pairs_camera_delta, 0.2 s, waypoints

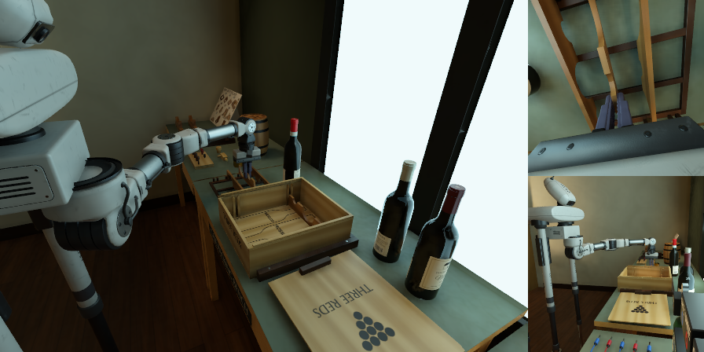R -75 -5 1181, -1 90 44, -91 18 -38, 7. Base. Camera 576, 1 -90 -44

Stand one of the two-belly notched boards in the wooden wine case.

position x=-5 y=-33 z=-19 rotation rx=-3.2 ry=+0.6 rz=-1.3 grip=-7
